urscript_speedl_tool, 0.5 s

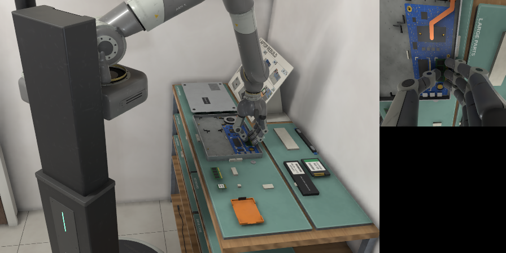R 276 786 1262, 6 100 2, 99 -6 16, 6, tips 0 -17 176, 30 13 178, 0 13 179, -30 13 178. Base. Camera 837, 2 51 86, 100 -5 0

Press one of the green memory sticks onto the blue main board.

speedl(in_tool([0.000, 0.000, 0.006, 0.00, 0.00, 0.00]), a=5)
rq_move(255)
set_thumb([0.000, 0.000, 0.000])
set_index([0.000, 0.000, 0.000])
set_middle([0.000, 0.000, 0.000])
set_ring([0.000, 0.000, 0.000])
set_base([0.000, 0.000, 0.000])
